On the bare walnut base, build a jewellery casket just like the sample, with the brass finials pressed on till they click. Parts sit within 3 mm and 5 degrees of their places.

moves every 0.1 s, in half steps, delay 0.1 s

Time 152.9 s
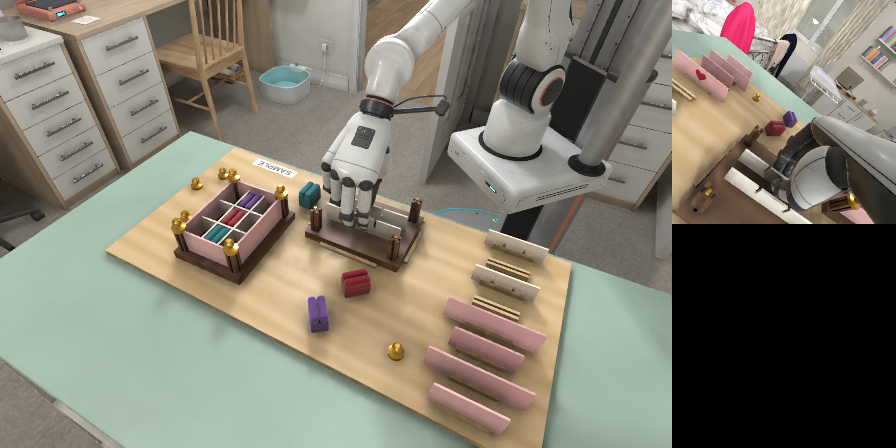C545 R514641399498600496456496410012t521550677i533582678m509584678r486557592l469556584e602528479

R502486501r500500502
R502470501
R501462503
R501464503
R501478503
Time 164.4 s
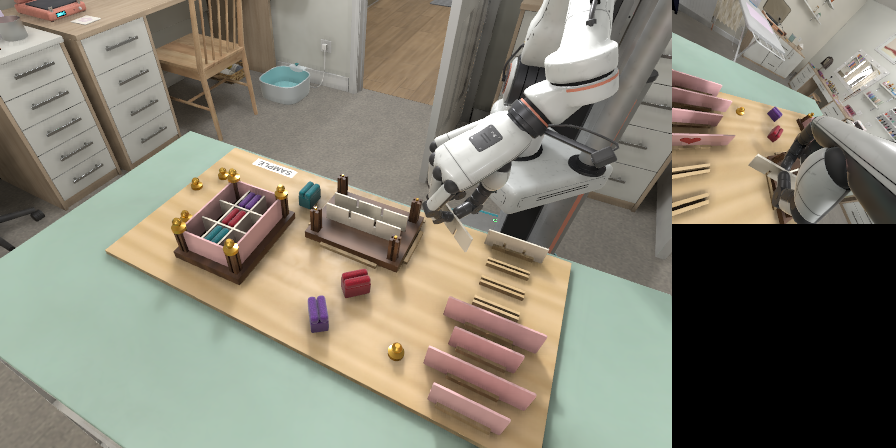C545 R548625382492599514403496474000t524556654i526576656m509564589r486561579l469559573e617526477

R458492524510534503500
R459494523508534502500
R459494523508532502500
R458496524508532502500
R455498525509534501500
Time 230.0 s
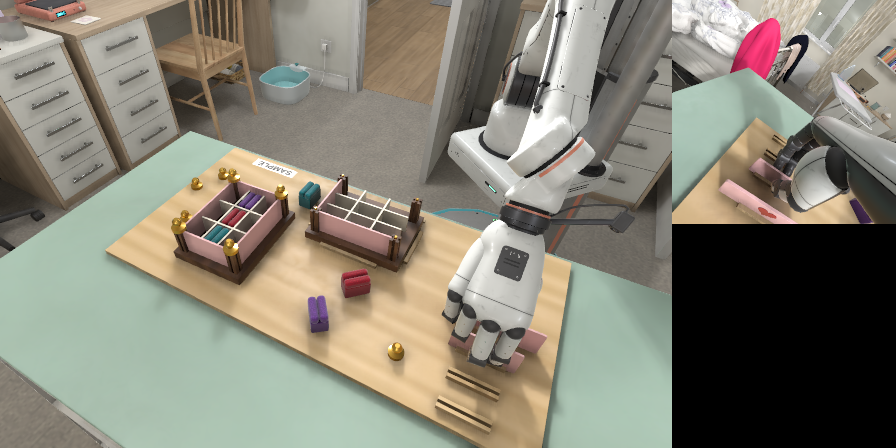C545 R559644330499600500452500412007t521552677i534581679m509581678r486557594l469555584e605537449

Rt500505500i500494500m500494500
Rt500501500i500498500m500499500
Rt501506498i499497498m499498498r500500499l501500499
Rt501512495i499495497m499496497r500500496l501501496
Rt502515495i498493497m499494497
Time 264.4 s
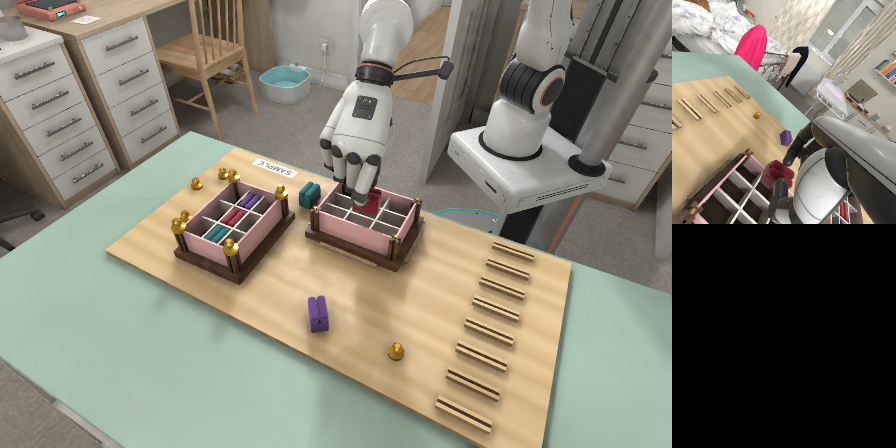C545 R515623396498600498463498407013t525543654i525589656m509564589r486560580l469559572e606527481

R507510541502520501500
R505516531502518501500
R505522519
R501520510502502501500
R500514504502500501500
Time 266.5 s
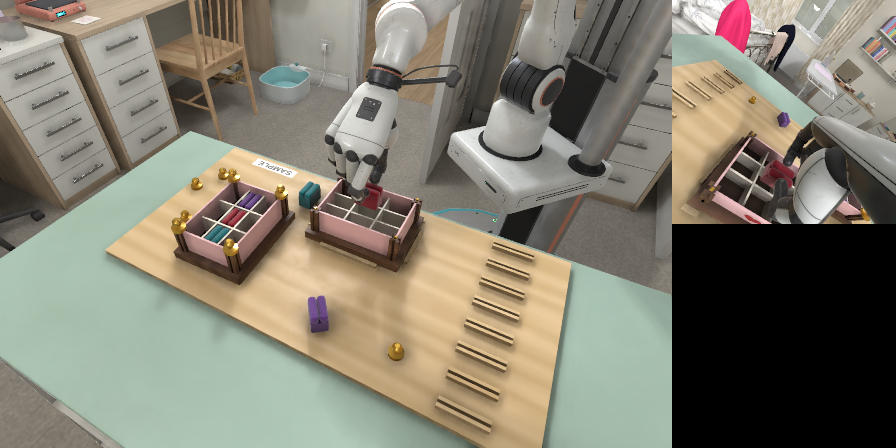C545 R516629403499600503452503412013t525543654i525589656m509564589r486561579l469558575e609526483

R501514503
R501516503
R499514502
R501512503
R502512501
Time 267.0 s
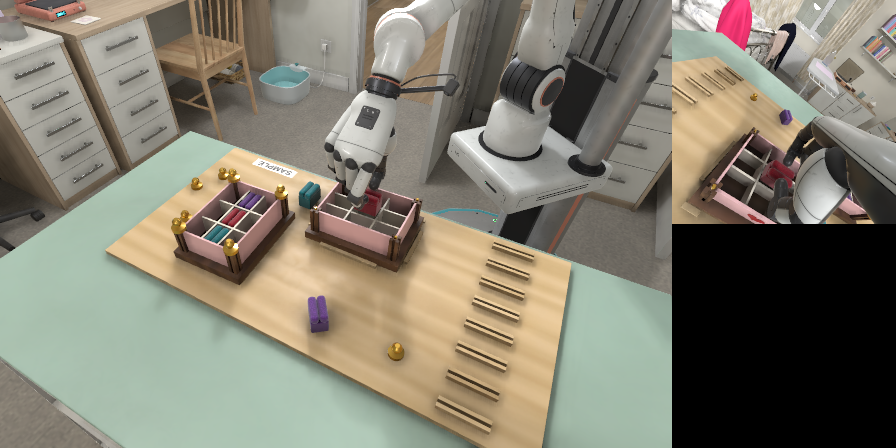C545 R516633403499600503452502412013t525543654i525589656m509564589r486561579l469558575e608527482

R502510501
hold
hold
R503504502
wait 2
R503512502501500503500
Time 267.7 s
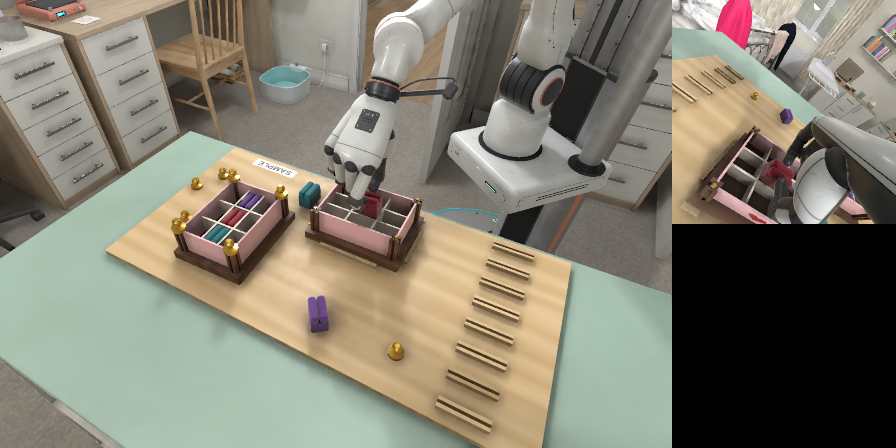C545 R515634403499600502452501412013t525543654i525589656m509564589r486561579l469558575e607527482

R504520500501500505500
R507526500502502508500l500499502
R507528500504502509500
R507524500504500509500t502506499l500499502
R505516499l501500502
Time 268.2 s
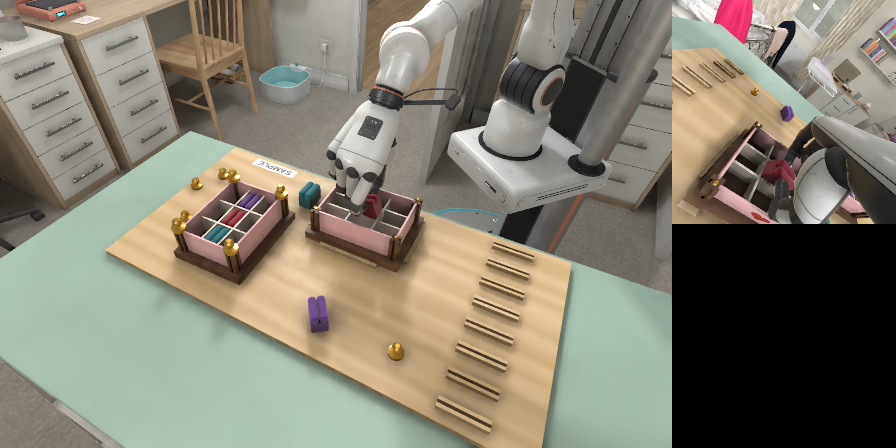C545 R515639403493600504451500413013t524543653i525589656m509564589r486561579l469557577e608527482

R504510500501500503500l501500502
hold
Rl501499501
hold
hold
R506494501
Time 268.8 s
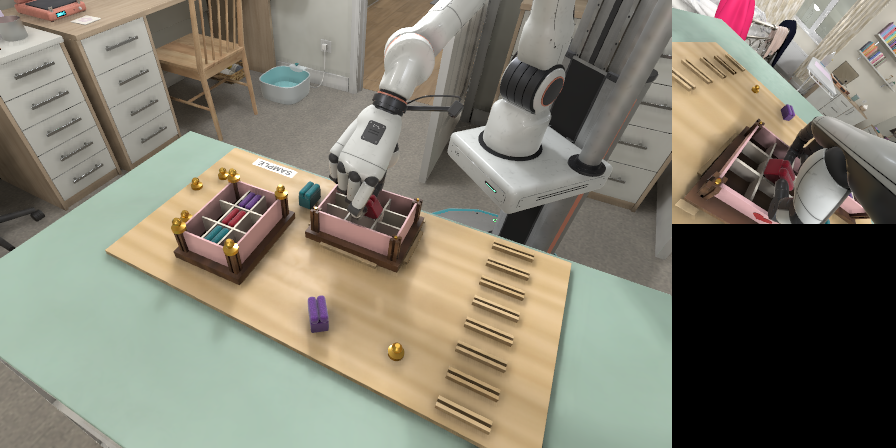C545 R515640403491599505452500412013t524542653i525589656m509564589r486561579l469556579e608527482

R506480501
R503464502
R500454500
R499460502
R501472503
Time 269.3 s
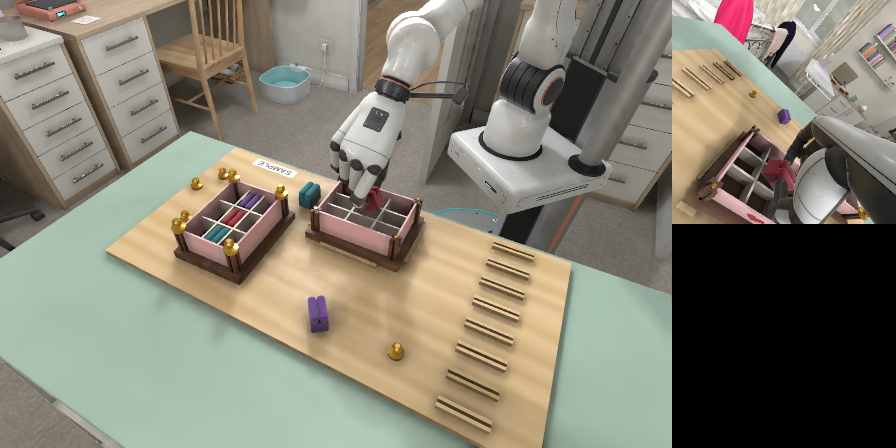C545 R516631403491599505452500412013t525542654i525589656m509564589r486561579l469556579e612526484

R501484503
hold
hold
hold
hold
R494484494502500501500
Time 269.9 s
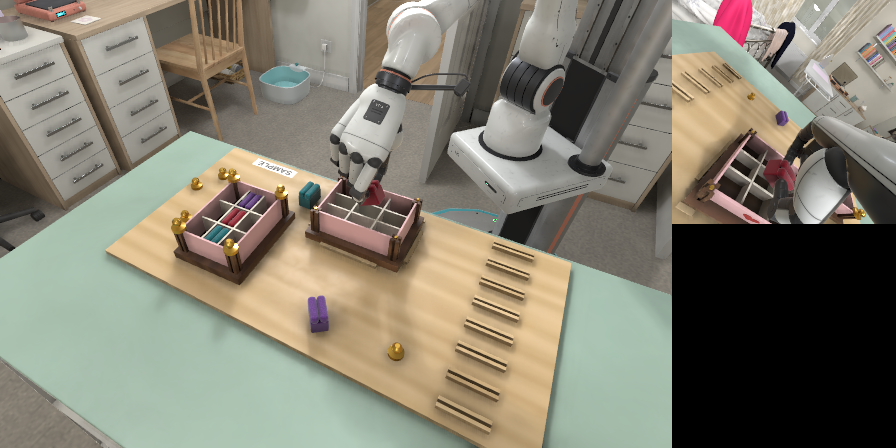C545 R516630403491599505452500412013t525542654i525589656m509564589r486561579l469556579e612526485

R485470482502500504500
R470472464506500510500
R457486447509498517500
R444504433510498519500
R439520426510498522500
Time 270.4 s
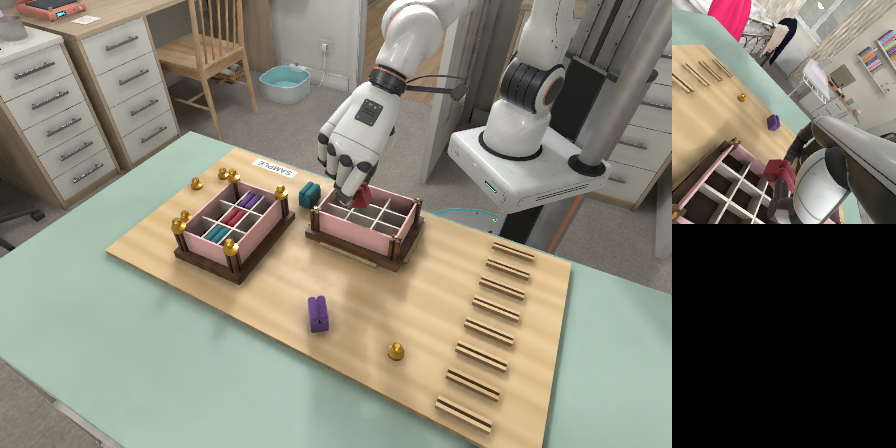C545 R505625392481598512452501412013t525542654i525589656m509564589r486561579l469556579e605528478

R439536426510496522500
R444544433509496521500
R455552446505498519500
R466554459504498516500
R478552474502498513500
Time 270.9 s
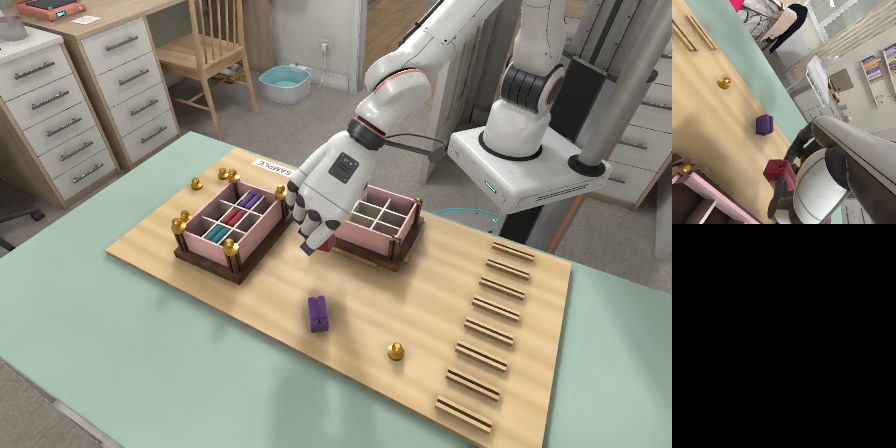C545 R490638376467592520453503412013t525542654i525589656m509564589r486561579l469556579e591536461

R486548485499498509500
R494538494
R500528500
R501512503
hold
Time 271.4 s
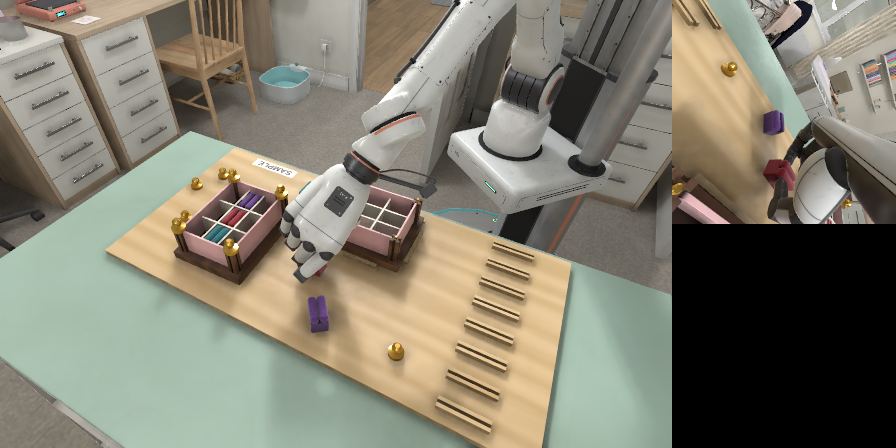C545 R488647374463591520454501411013t525542654i525589656m509564589r486561579l469556579e588539457

hold
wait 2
R501502503
R501506503
R501508503
R502506504
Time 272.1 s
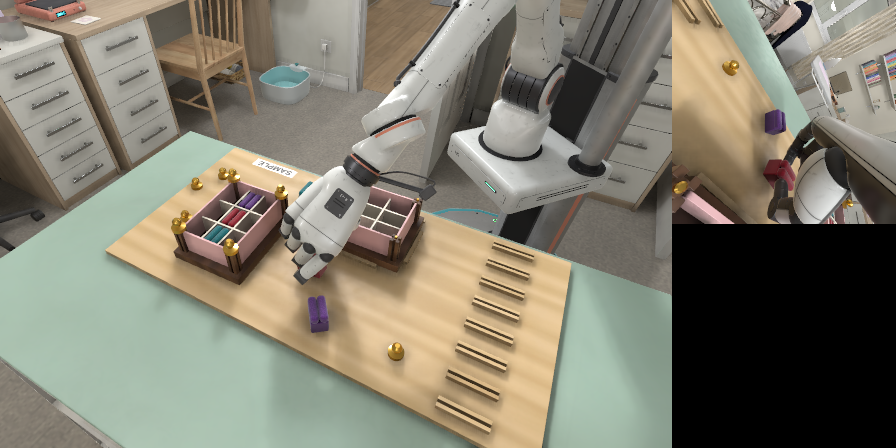C545 R488648374463591520454501411013t525542654i525589656m509564589r486561579l469556579e588539457

R502504504
R503502502
R504502500
R504504500
hold
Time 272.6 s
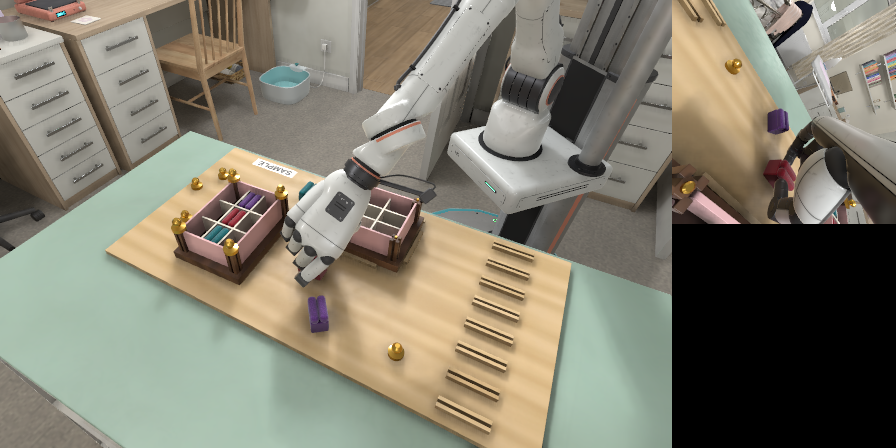C545 R488650374463591520454501411013t525542654i525589656m509564589r486561579l469556579e587539457

hold
hold
Rt500503499i500497499
Rt500501500i500499500l500500501
Rt500499500i500501500l500500501
Rt500498500i500502500l501500500
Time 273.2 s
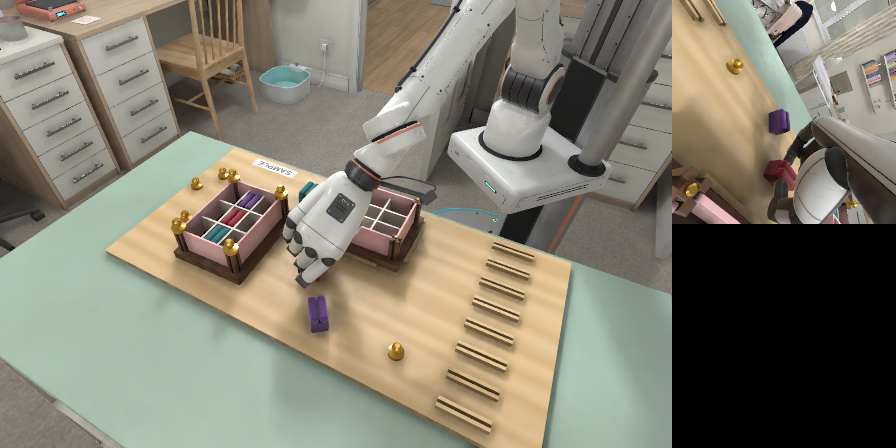C545 R489650374463591520454501411015t525541654i525590656m509564589r486561579l469556579e587539457

Rt500498500i500502500l501500500
Rt500497500i500503500
Rt500497500
Rt500498500i500503500m500498505r500499502l501500502
Rm500499508r500497509
R502498501i499501500m500499508r500499507l501500502
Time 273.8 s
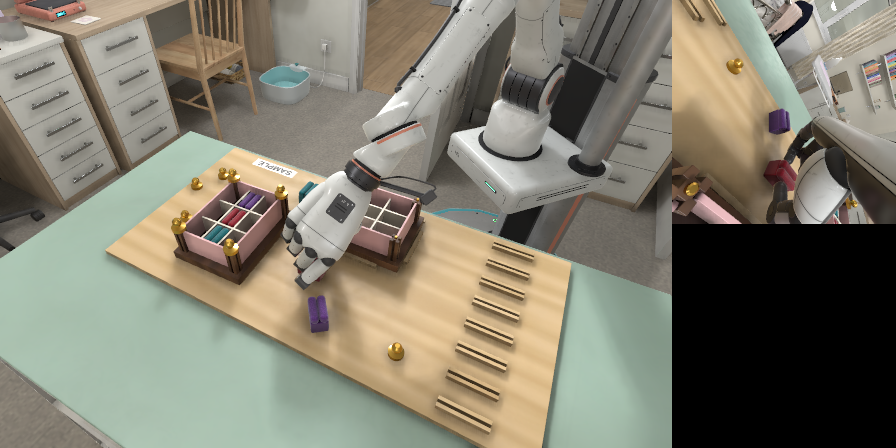C545 R489650374463591520454501411020t524537654i525595656m509563592r486560580l469556580e587539457

Rm500500509r500499505l501500502
Rm500499507r500497505l501500503
Rt499501500m500499506r500497505
Rm500499504r500498505l500500502
Rm500500502
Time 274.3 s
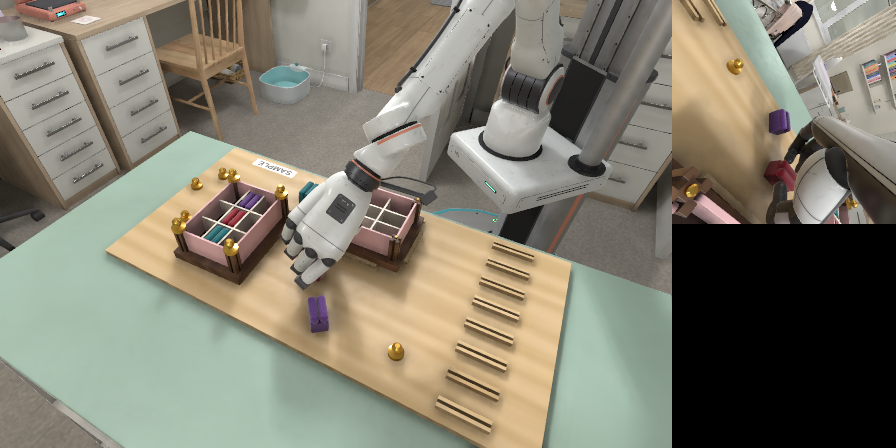C545 R489650374463591520454501411019t524538654i524595656m509562604r486556591l470556584e587539457

R501488503r500501502
R501474503r500501502
R501462503499500497500
R498462503496502491500l501500500
R495468504491502483500
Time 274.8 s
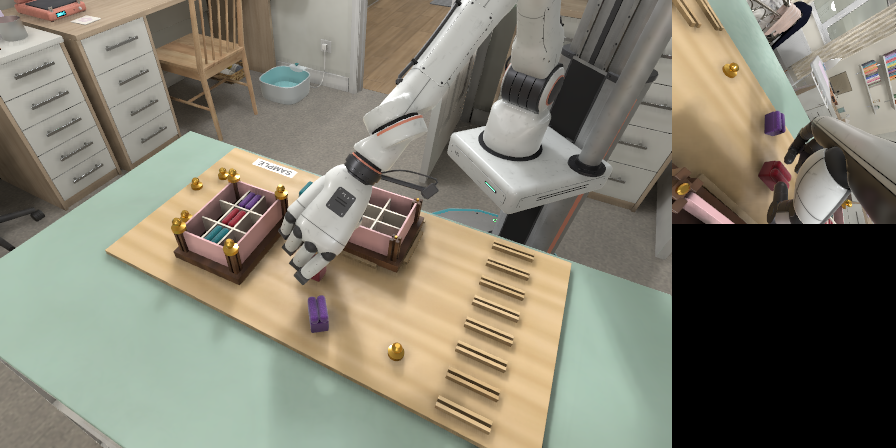C545 R489645374464591520454501411019t524538654i524595656m509562605r486557594l469556584e589538458

R493476505488502477500
R494486503484502475500
R494492503484500475500
R495496504486500476500
R494498506487502479500
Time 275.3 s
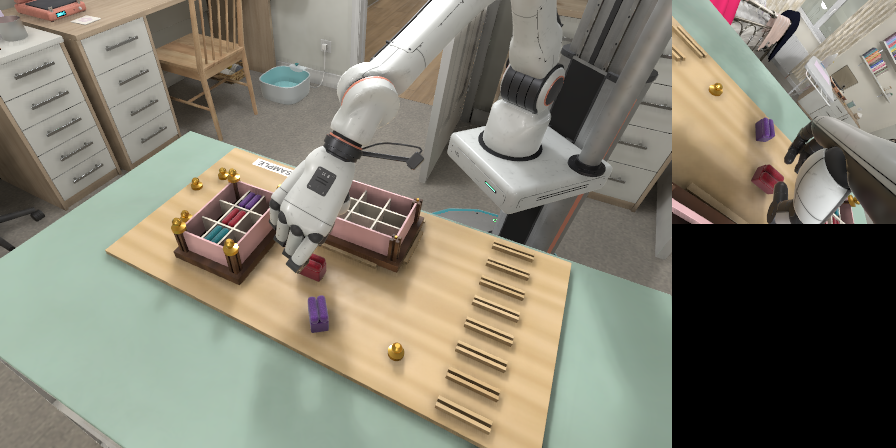C545 R488641373484598509453500412019t524538654i524595656m509562605r486557594l470556584e584540460

R497500505489502482500
R497500505492502486500
R497504505493500489500
R498506503493500492500
R499504502497500494500
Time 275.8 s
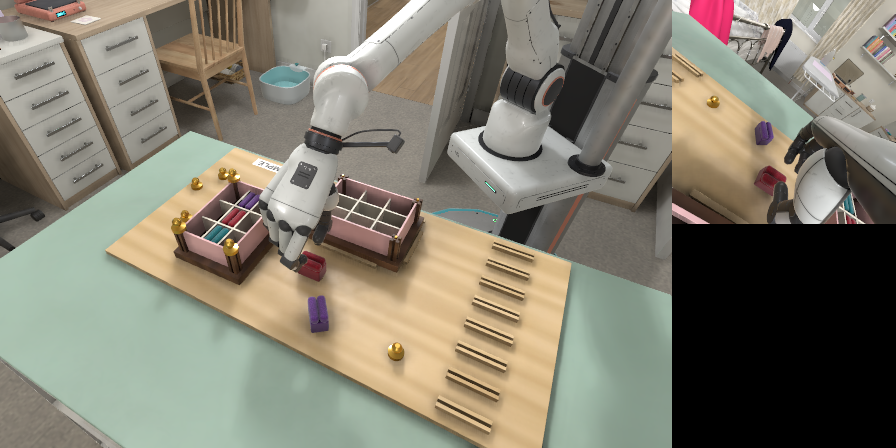C545 R488642374498600501453500412019t524538654i524595656m509562605r486557594l470556584e579542461

R501502503
hold
hold
hold
hold
R501510503500498500500
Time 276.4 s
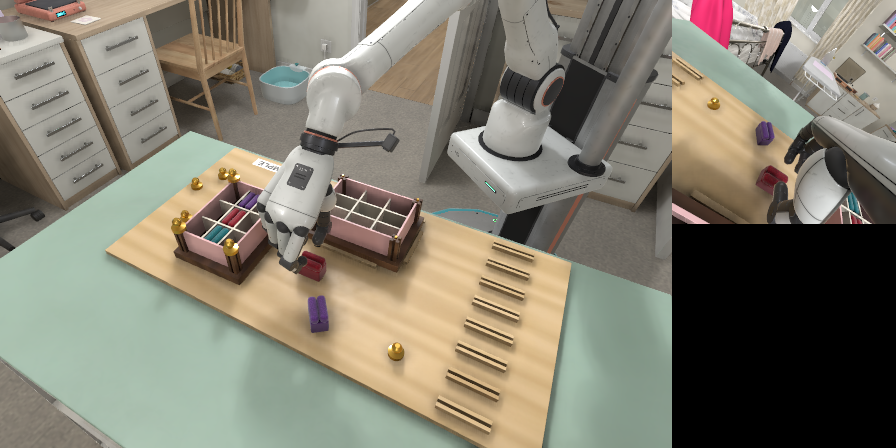C545 R488643373500600500453500412019t524538654i524595656m509562605r486557594l470556584e579542461

R500522504500496500500
R500526504
R501516503
R503508502
hold
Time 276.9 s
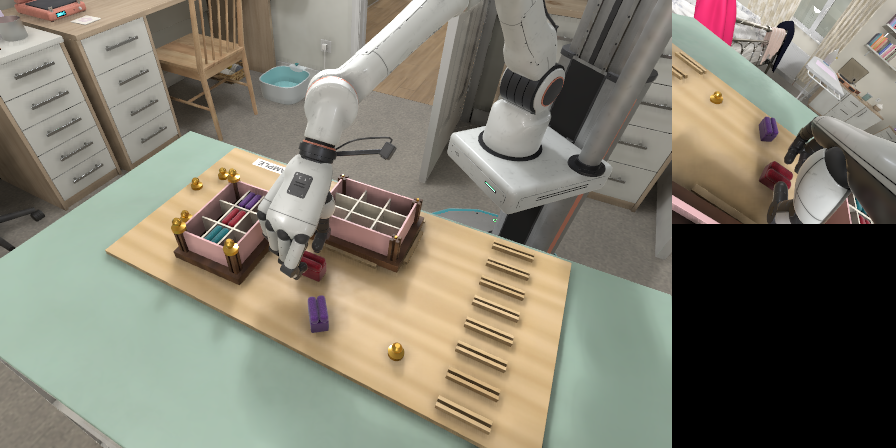C545 R488648374500600500454500411019t524538654i524595656m509562605r486557594l470556584e577544460

hold
hold
Rt501505500i501495500
hold
Ri501495500
Rt500499500i500499500
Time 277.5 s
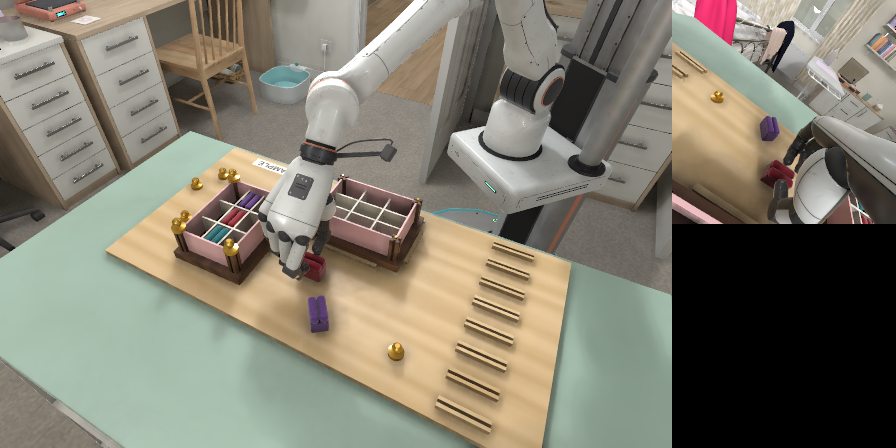C545 R488648374500600500454500411013t524542655i525591657m509562605r486557594l470556584e577544460

Rt500499499i500498499m500500499r500500499
Rt500503499i500495498m500500496r500500496l500500497
Rt501506498i501493497m500500495l501500496
Rm500500495r500500496
Rt501508498i501493498m500500495r500500496l501501496
Rm500500496r499500496
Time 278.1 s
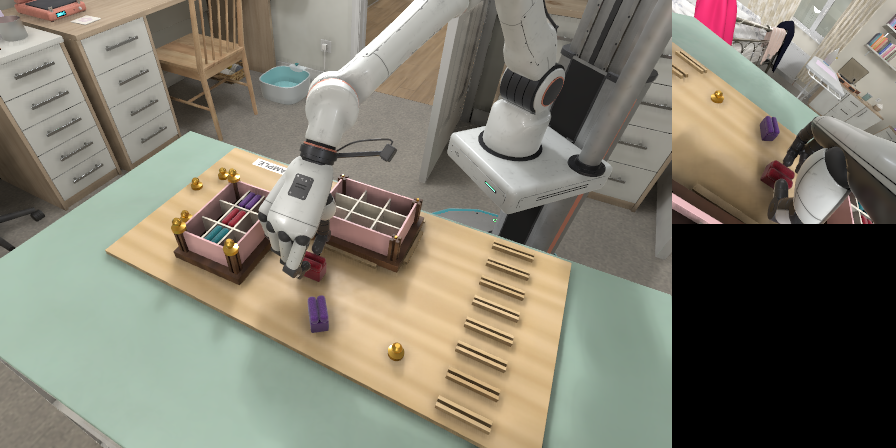C545 R488648374500600500454500411012t525542654i525589656m509562599r486557589l470556581e577544460

Rm500500496r499500496l501501497
Rm500500496r500501496l500501497
Rm500500496r500501496l500501497
R501490503m500500496r500501496l500501497
R502474504499500502500m500501496r499501497l500501497
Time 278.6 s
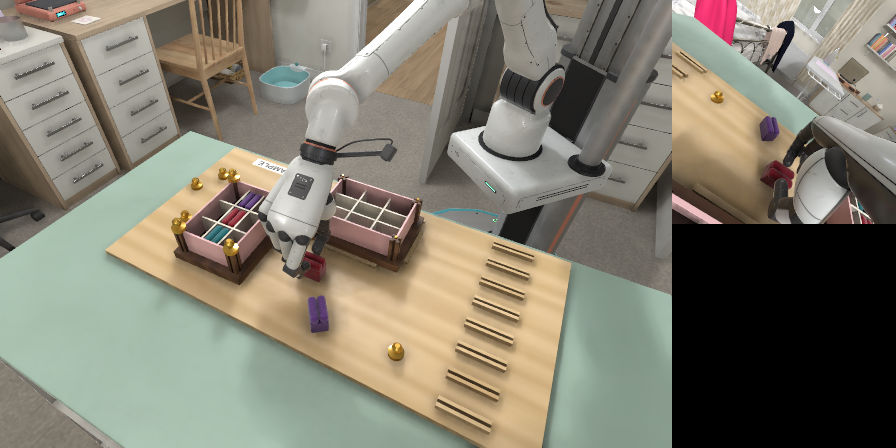C545 R488648374500600500454500411012t525542655i525589656m509562593r486557583l470558575e577543460

R507456508
R514442515m500502498r500502498l500501498
R525438528
R538436543500502500500
R550442554r499502499
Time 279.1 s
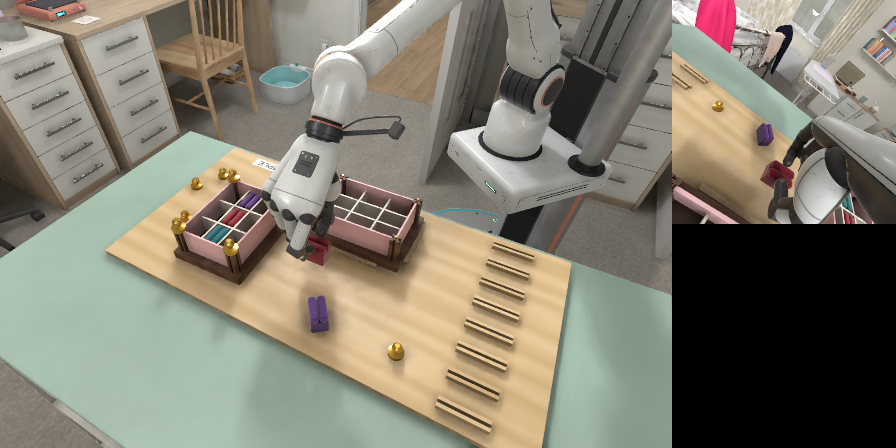C545 R492635378499600499454499411013t525542655i525589656m509564589r486559580l469559572e586536467

R556448560
R558460564501500498500
R557470565500502500500
R554482559
R550490554
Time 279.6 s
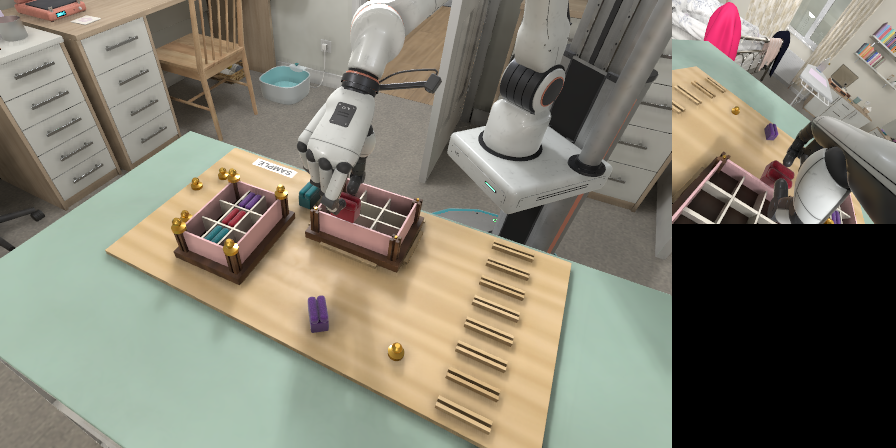C545 R507624394497600498452497412013t525542655i525589656m509564589r486561579l469559572e604527480

R543502546
R532514537
R519522523
R510522510
R502516504
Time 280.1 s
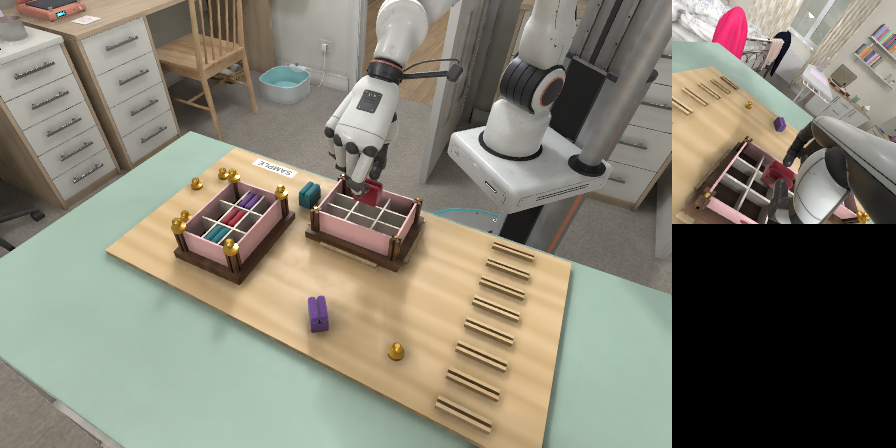C545 R516627403498600498452497412013t525542655i525589656m509564589r486561579l469559572e611526485

R501508503501500498500
hold
hold
Rl501499502
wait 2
Rl501500502
hold
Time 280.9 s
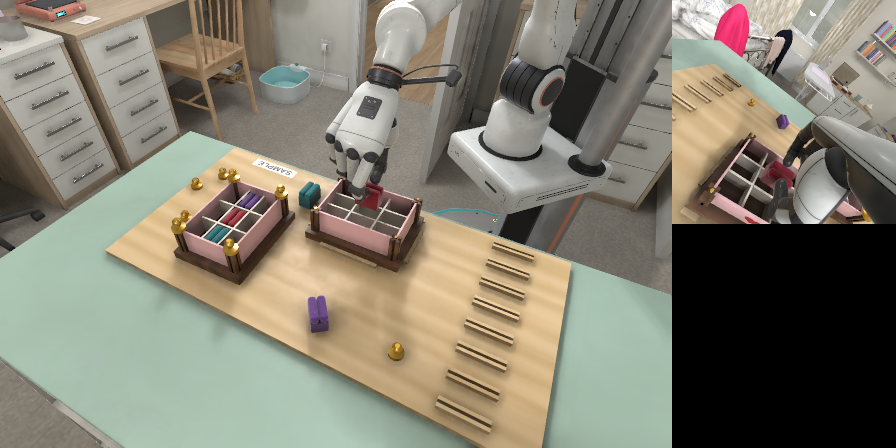C545 R516629403499600499452498412013t525542655i525589656m509564589r485561580l469558575e610526484

Rl501500502
Rl501500502
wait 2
R500500500506498497500
R498500499510498494500
R498506499
R501510503
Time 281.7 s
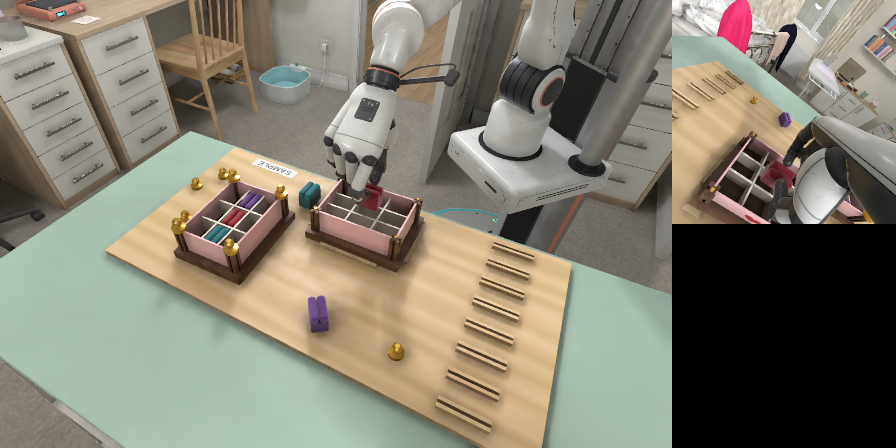C545 R516630403501600504453504412013t525542655i525589656m509564589r485561580l469558575e608527483

R500514504
R501514503
R502514501
R500512500
R499512502
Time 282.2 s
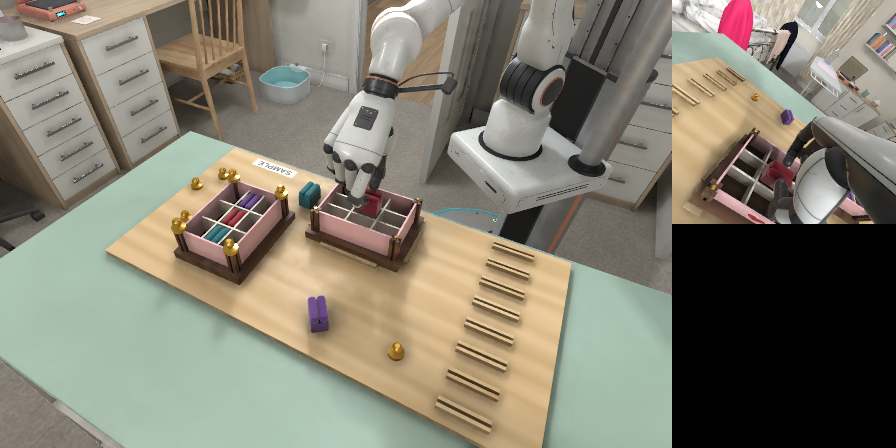C545 R516634403501600503453504412013t525542655i525589656m509564589r485561580l469558575e607527482

R501510503
hold
hold
hold
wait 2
R501512503498500503500
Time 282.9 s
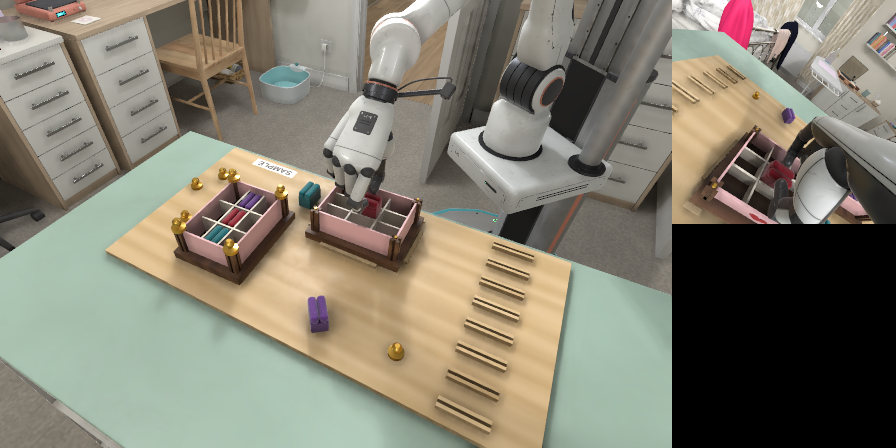C545 R516635403501600503453504412013t525542655i525589656m509564589r485561580l469558575e606527481

R501526503497498505500
R502528501497498505500
R502520501497500505500
R502510504
hold
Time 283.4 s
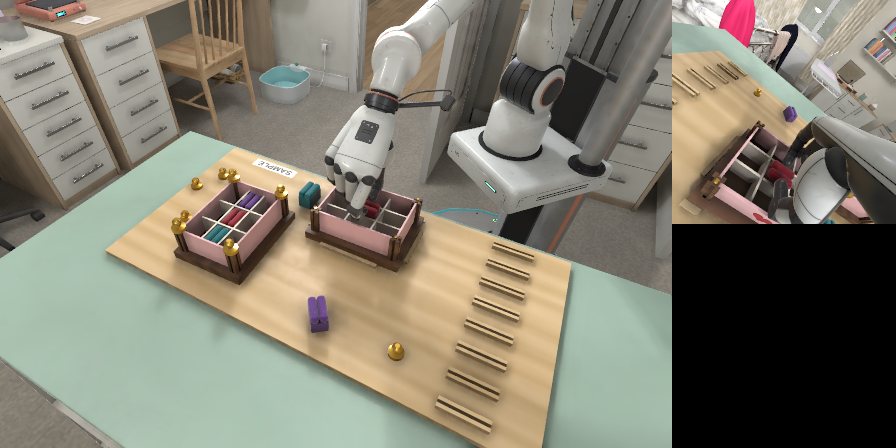C545 R515641403497600501454500411013t525542655i525589656m509564589r485561580l469558575e605527481

hold
hold
hold
Rt500504499i500497499l500500501
Rt501500500i500499500l500500501
Rt500499500i500501500l501500500
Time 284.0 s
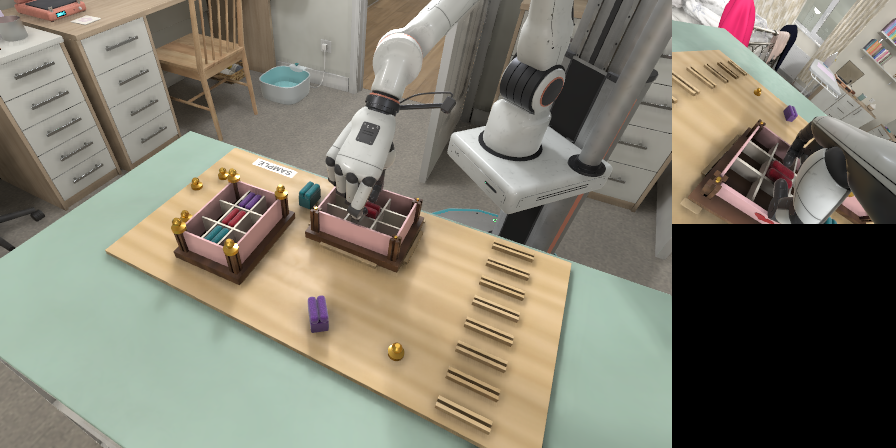C545 R515641403497600501454500411013t525542655i525589657m509564589r485561580l468558576e606527481

Rt500498500i500502500l501500500
Rt500498500i500502500
Rt500498500i500502500
hold
hold
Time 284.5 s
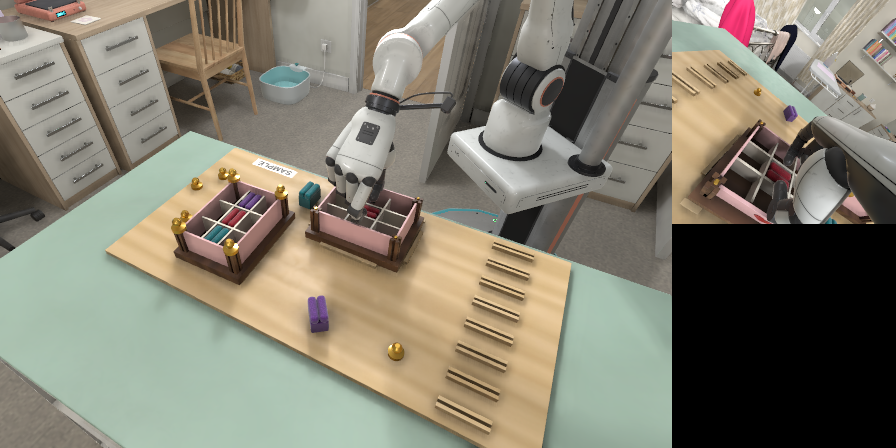C545 R515641403497600501454500411018t525539655i525592657m509564589r485561580l469558576e606527481

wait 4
R501480498t499497500i499502500
R497464494500504500500
R489460475500514500500t500499500i500503500m500498506r500498505l501499503
R483474458500522500500t500501500m500497510l501498505
R477484443500528500500m500498512r500498510l500500504
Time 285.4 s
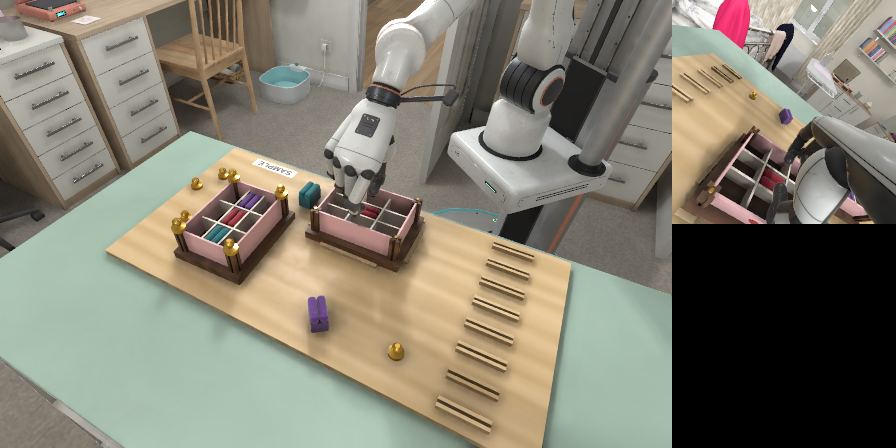C545 R514635399497600501447500415020t524537655i524595657m509563592r486560582l469558577e606527480

R475490439500530500500m500500509r500498507l501500502
R474494437500532500500m500501506r500500505l501500502
R476496438497532501500m500500504r500500503
R475498435496534502500r500500503l500500502
R473500434498534503500l500499502
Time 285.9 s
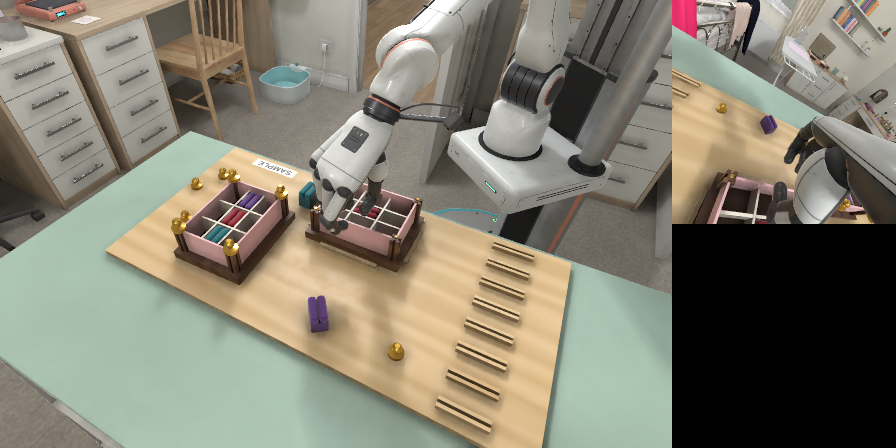C545 R506633383500600502425501434019t524538655i524595657m509562605r486558591l469557582e599531470

R473504431499534502500r500499502
R473506431499536502500l501499501
R473508431499536502500l501499501
R472510433498534503500
R475514439498532503500
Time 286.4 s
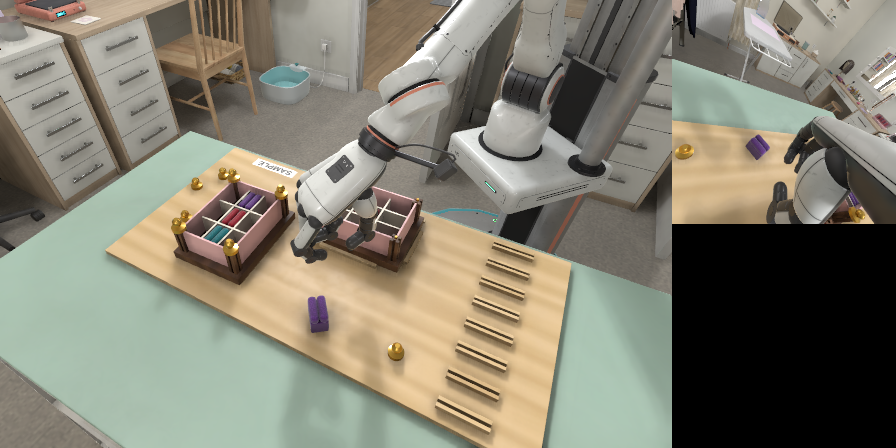C545 R498635364500600501407501462019t524538655i524595657m509561605r486557594l469555584e590540453

R478516446499528502500
R481518452499524502500
R484520460499520502500
R490522473499514502500
R493522484499510502500
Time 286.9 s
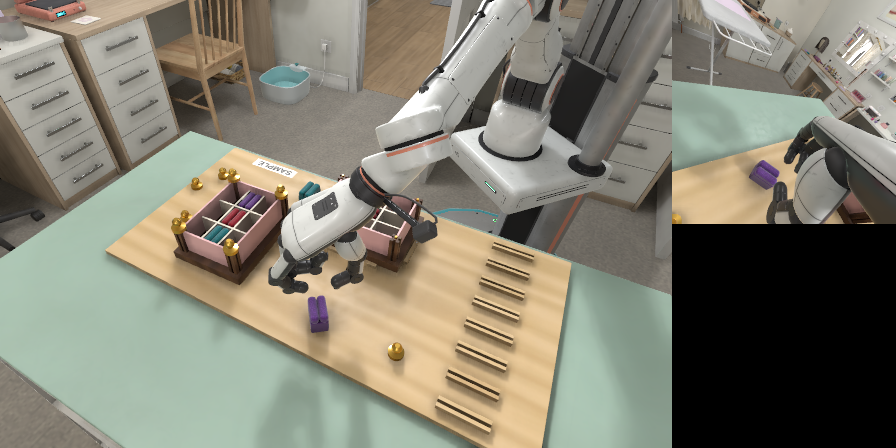C545 R493640350500600500401500485019t524538655i524595657m509561605r486557594l470555584e584551440

R497514494
R501504498
hold
hold
hold
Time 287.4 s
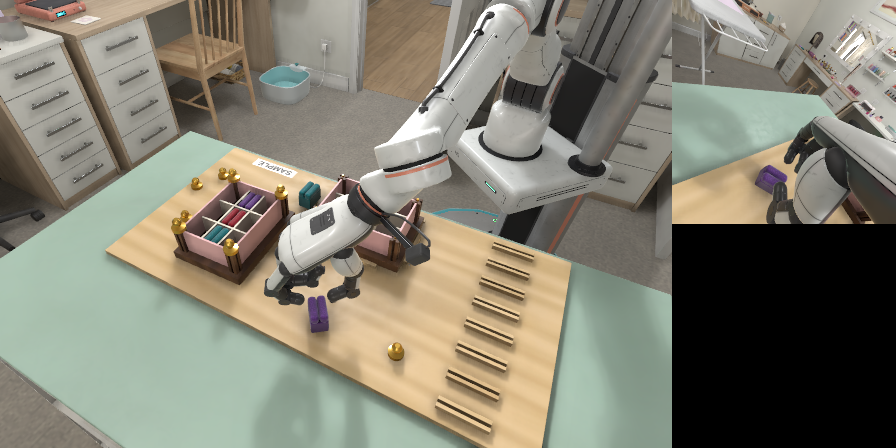C545 R492643348500600500401500488019t524538655i524595657m509561605r486557594l470555584e584553439

R502510501499496502500
R503520499499492502500
R502524501
R501518503500498500500
R501510503
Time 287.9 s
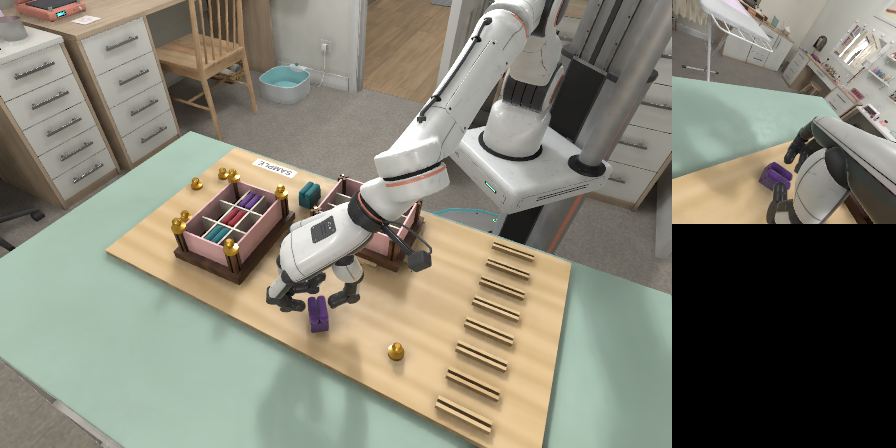C545 R492648348499600500401499484019t524538655i524595657m509561605r486557594l470555584e583553438

hold
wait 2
Rt500505500i500495500
hold
Ri500495500
Rt500502500i501494500
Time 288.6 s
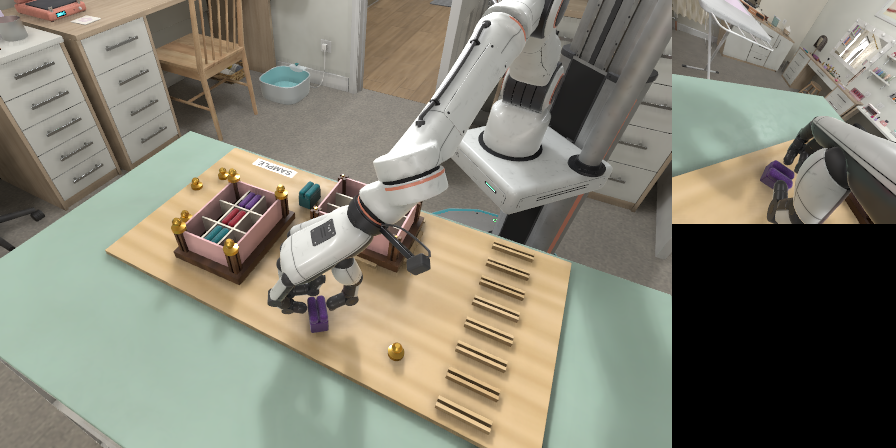C545 R492648348499600500401499484013t524542655i524592657m509561605r486557594l470555584e583554438

Rt500499499i501497499
Rt500502497i501495497m500500496r500501496l501501497
Rt501506496i501494496m500499495r500500496l501501496
Rt501507497r500500496
Rt501508498i501494498m500500495r500500496l501501496
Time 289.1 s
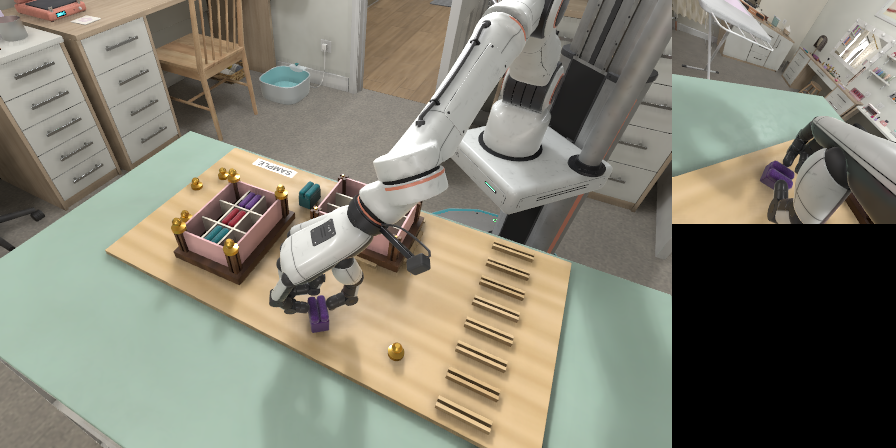C545 R492648348499600500401499484012t524541654i525589656m509561601r486557590l470556581e583554438

Rm500500495r500500496
Rr500501496l501501497
Ri501493498m500500496r500501496l500501497
Rm500500496r500501496l500501497
R501488503
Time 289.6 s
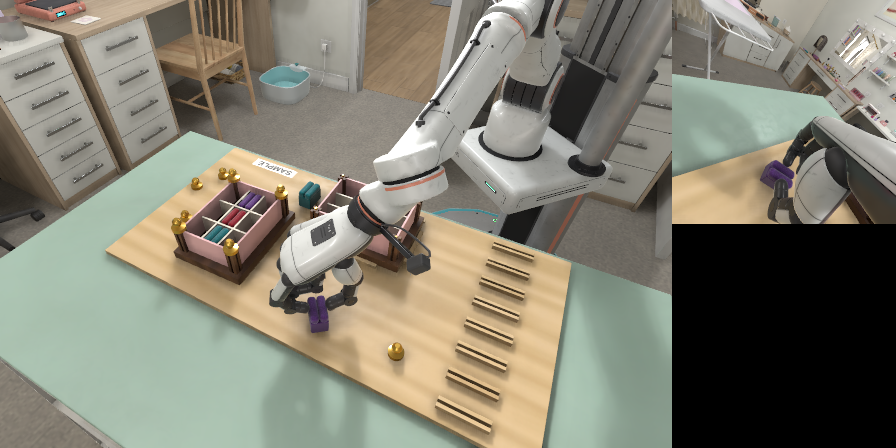C545 R492648348499600500401499484011t525542654i525589656m509561595r486558585l470558576e583554438

R502470504m500501497r500501497l500501497
R509452512500494500500
R521442528500486500500m500502498r499502498
R531438546501478498500
R540444558501470498500m500502498r499502498
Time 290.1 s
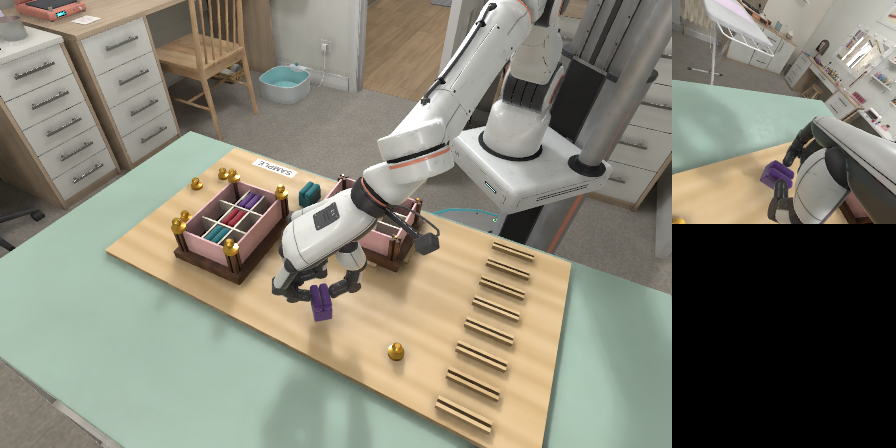C545 R495638352499600500403499477012t525542654i525589656m509563590r486559581l469559573e588545446

R545456565501466498500
R549464567501466498500
R549470567502466497500
R546476568502466497500
R546482568502466497500
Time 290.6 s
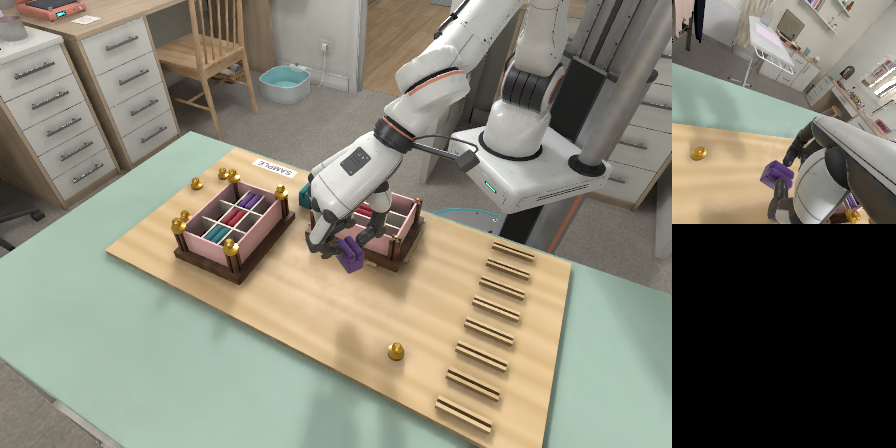C545 R508628368499600501415500448013t525542654i525589656m509564589r486560580l469559572e600532466

R548484569502466497500
R547488566502466497500
R547490566502466497500
R543494562502470497500
R540498555502472497500
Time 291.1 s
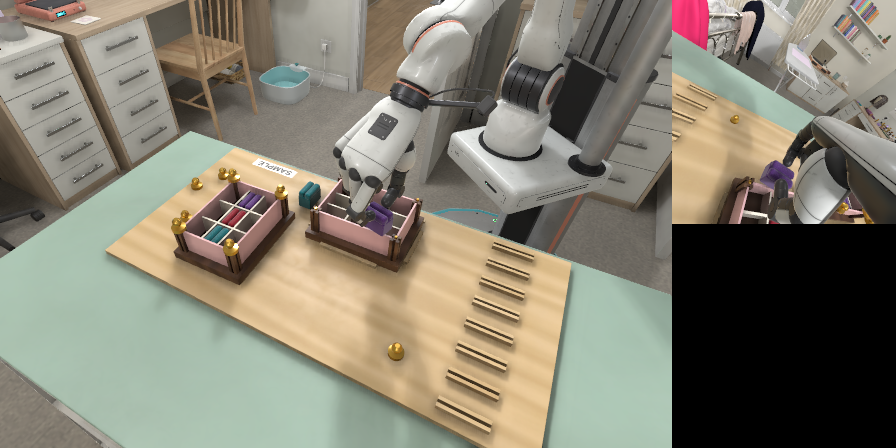C545 R520625386498600502435501424013t525542654i525589656m509564589r486560580l469559572e611526481

R533504547502476497500
R528510539502480497500
R520514530502486497500
R512518519502492497500
R507516508
